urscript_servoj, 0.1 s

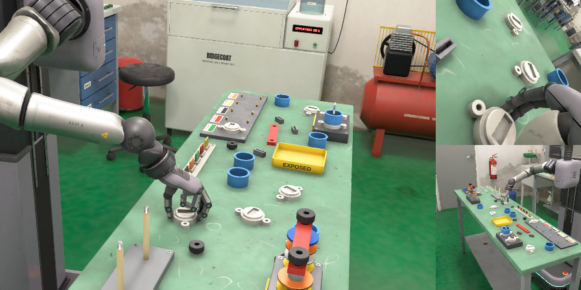R joints 138 108 23 111 -111 -40 2, 413 -360 14, 0 0 -100, 98 21 0, 44, tips 13 11 105, 20 68 105, 5 67 105, -8 35 49. Torso joints 817. Base. Camera 552 -1277 576, -8 91 -40, 99 12 6
servoj([2.4129, 1.8838, 0.4080, 1.9291, -1.9344, -0.6930, 0.0263])
rq_move(117)
set_thumb([0.013, 0.011, 0.105])
set_index([0.020, 0.068, 0.105])
set_middle([0.005, 0.067, 0.105])
set_ring([-0.008, 0.035, 0.049])
set_torso([0.817])
set_base([0.000, 0.000, 0.0000])

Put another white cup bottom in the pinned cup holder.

servoj([2.4051, 1.8896, 0.4353, 1.9405, -1.9304, -0.7143, 0.0251])
rq_move(163)
set_thumb([0.014, 0.023, 0.103])
set_index([0.019, 0.062, 0.105])
set_middle([0.005, 0.060, 0.104])
set_ring([-0.008, 0.035, 0.048])
